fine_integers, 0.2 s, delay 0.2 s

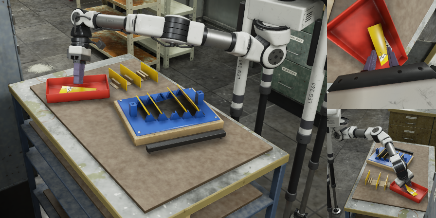R 696 -508 56, 39 24 -89, 77 45 46, 30. Base. Camera 1550 567 750, -67 -53 -52, -63 78 2
69628,-50784,5617,14196,24722,6108,3035,0,0,0

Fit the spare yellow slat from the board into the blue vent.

67625,-50608,9196,17631,23635,4470,3035,-13,21,3
